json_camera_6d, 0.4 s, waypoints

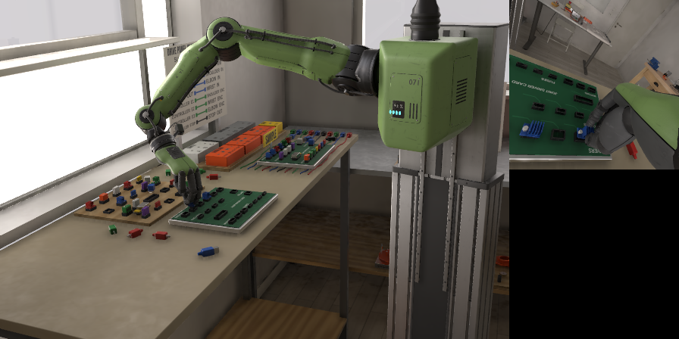R -162 74 1440, 10 97 23, 66 11 -74, 1, tips 15 38 124, 23 60 126, 6 48 124, -10 43 55. Base. Camera 545, -4 -95 -30
{"arm": {"position": [-0.162, 0.074, 1.440], "rotation": [0.741, -0.225, 0.633, 0.665, 0.112, -0.739], "gripper": 0.001, "thumb": [0.015, 0.038, 0.124], "index": [0.023, 0.060, 0.126], "middle": [0.006, 0.048, 0.124], "ring": [-0.010, 0.043, 0.055]}, "base": [0.000, 0.000, 0.000]}

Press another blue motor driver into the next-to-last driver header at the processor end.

{"arm": {"position": [-0.162, 0.079, 1.441], "rotation": [0.739, -0.216, 0.638, 0.668, 0.120, -0.734], "gripper": 0.000, "thumb": [0.018, 0.052, 0.119], "index": [0.022, 0.048, 0.122], "middle": [0.006, 0.046, 0.122], "ring": [-0.010, 0.043, 0.055]}, "base": [0.000, 0.000, 0.000]}
